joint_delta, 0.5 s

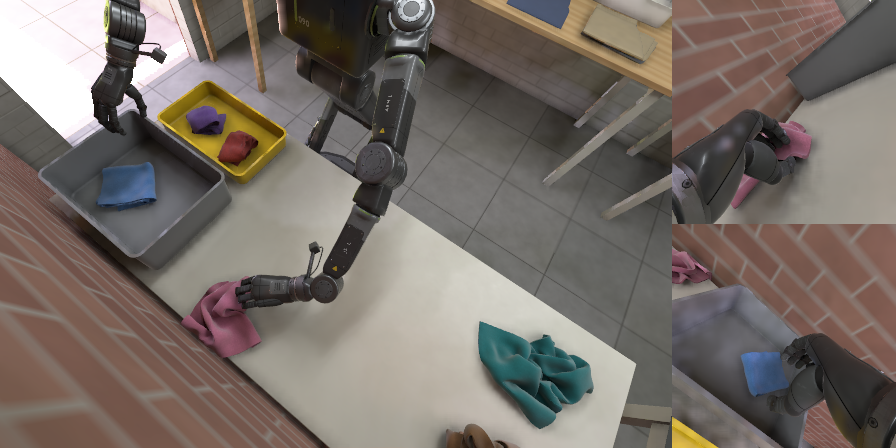R joints 106 58 -116 110 56 -46 60, 524 -248 212, 10 2 -99, 98 16 10, 60, tips 15 9 124, 21 84 125, 4 84 125, -13 85 122, -28 86 109. L joints 64 27 -110 22 21 53 63, 644 241 27, 34 -43 -84, -53 65 -55, 22, tips 16 -31 123, 21 -66 125, 4 -69 125, -13 -67 122, -27 -69 110. Torso joints 351. Base. Camera 709 492 892, -38 -20 -90, -60 80 7

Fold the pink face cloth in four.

R500500500500500500500501t500500500i500500500m500500500r500500500 L496489501485500503502478t503471489i499519494m500512497r500506500l500506500 B500500500
